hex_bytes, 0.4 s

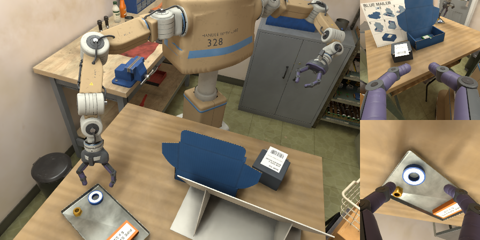R -262 811 531, -1 96 -29, 100 -1 -5, 79, tips 0 -48 146, 0 47 146. L 564 633 949, -69 35 -63, -67 0 74, 28, tips 0 22 146, 0 -23 146. Base. Camera 887, 3 68 73, 100 -4 0

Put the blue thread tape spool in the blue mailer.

75274C83A8057C07F3601800800800800800800800800800800800800C6E800800800800800800800800800
